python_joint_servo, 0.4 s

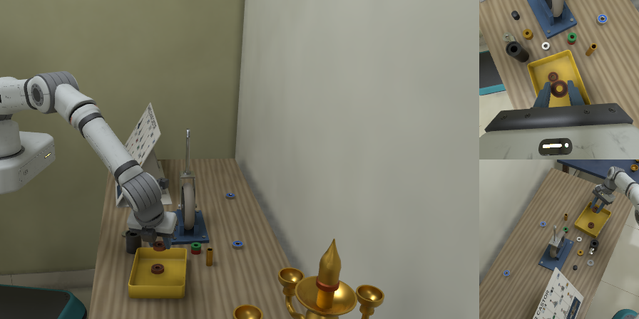R joints 36 69 52 27 76 50, 658 -318 118, 7 50 -87, 99 -12 1, 33. Torso joints 513. Camera 893 -1371 767, -4 93 -36, 100 7 6
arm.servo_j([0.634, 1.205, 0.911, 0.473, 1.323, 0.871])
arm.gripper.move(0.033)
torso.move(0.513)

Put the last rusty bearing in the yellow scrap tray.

arm.servo_j([0.653, 1.309, 0.808, 0.466, 1.325, 0.861])
arm.gripper.move(0.001)
